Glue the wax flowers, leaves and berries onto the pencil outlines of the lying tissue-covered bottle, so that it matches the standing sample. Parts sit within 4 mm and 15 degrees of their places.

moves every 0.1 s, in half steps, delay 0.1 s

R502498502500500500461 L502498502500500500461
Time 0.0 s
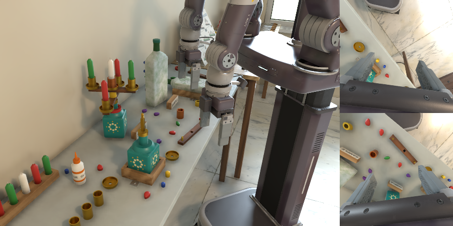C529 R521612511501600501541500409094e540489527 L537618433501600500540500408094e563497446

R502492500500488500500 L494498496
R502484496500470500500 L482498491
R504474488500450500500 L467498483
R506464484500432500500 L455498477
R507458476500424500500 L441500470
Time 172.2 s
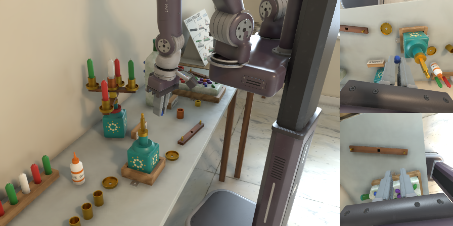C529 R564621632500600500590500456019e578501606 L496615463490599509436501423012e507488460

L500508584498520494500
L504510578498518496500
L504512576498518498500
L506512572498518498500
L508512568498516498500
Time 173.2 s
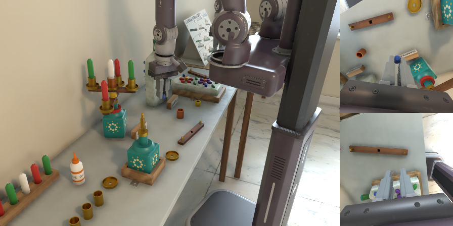C529 R564621632500600500590500456019e578501606 L497621501496600503415499447012e508494496

L512514568498518502500
L514516580500520504500
L521520595504522504500
L525522605508526504500
L529522611508528504500
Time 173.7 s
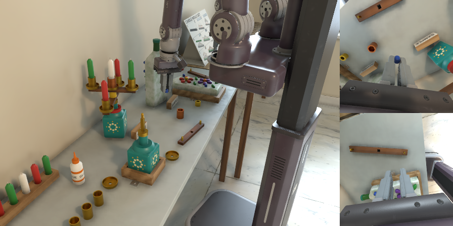C529 R564621632500600500590500456019e578501606 L501625524494600504407496464012e517500510

L533522613510528504500
L537520613510528502500
L539518613510528502500
L543518611508528502500
L543516605508526502500
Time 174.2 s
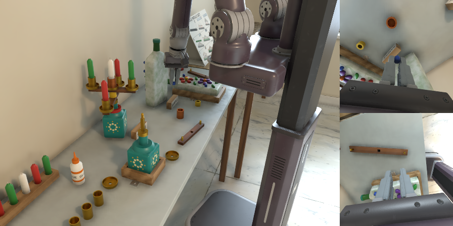C529 R564621632500600500590500456019e578500606 L509630555493599512401494489012e523506530

Re500500498 L543514599508524502500e524520571
L543512591508522502500
L538510581508520502500
L534508571508520502500
L528504555506516502500
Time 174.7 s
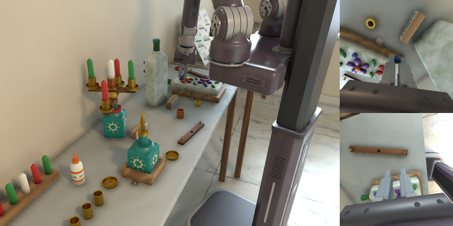C529 R564621633500600500590500456019e579501606 L518633580494598519401492509012e530512543

L523502539504510498500
L519502531502508496500
L517500534502508498500
L519502535502508498500
L526502555504512496500
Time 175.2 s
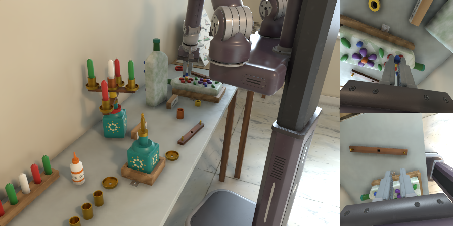C529 R564621632500600500590500456019e579501606 L523634590497598521402493517012e533516547

L534504573504518492500
L534506583504520490500
L528510579504520492500
L516512566506518494500
L503512546506514494500
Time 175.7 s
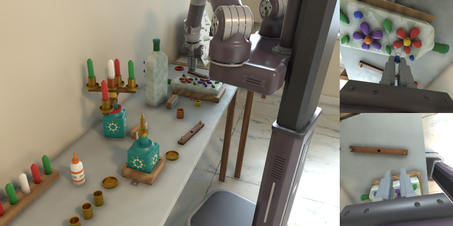C529 R564621633500600500590500456019e579501606 L531637611507597523406499534012e535528553

L499506522
L500500504502502500500
hold
hold
L500498498
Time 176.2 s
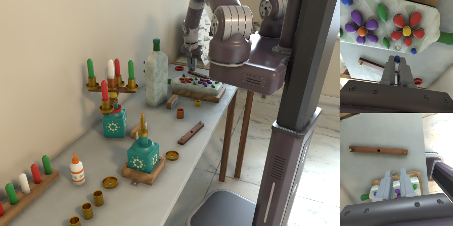C529 R564621632500600500590500456019e579500606 L531638614509597524407500537012e534531554

hold
L498498498
L498498496
hold
hold
L500500498
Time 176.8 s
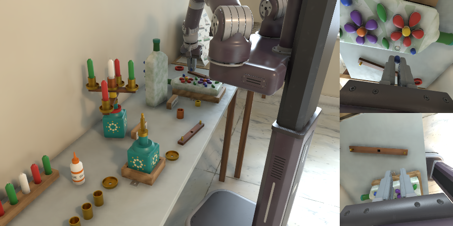C529 R564621632500600500590500456019e579501606 L530638614509597524407500537012e534531554

L500518496
L500534496
L500536496
L500528498
L500520498
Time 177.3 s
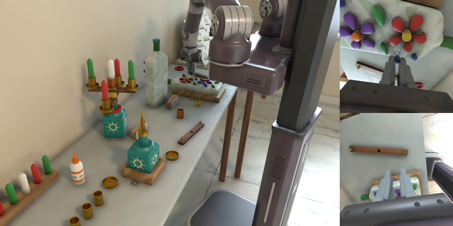C529 R564621633500600500590500456019e579501606 L530645614509597523407500537012e534537555

L502512496
L502504498
hold
hold
L500502498500500500510
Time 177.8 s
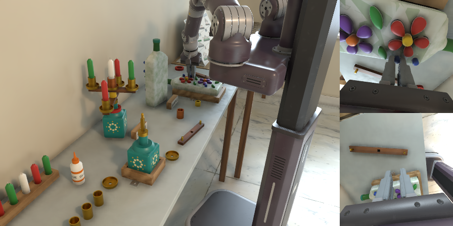C529 R564621632500600500590500456019e579501606 L530647614509597524407500537012e534538556

L500502498500500500505
hold
hold
L500496498
L500478498
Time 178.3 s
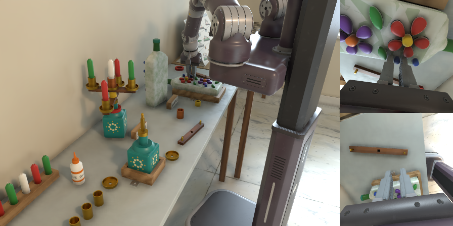C529 R564621632500600500590500456019e579501606 L530648614509597523407500537017e534539556

L500456496
L500436494498498500500
L498422490494496502500
L493406478490494504500
L489398464488490504500
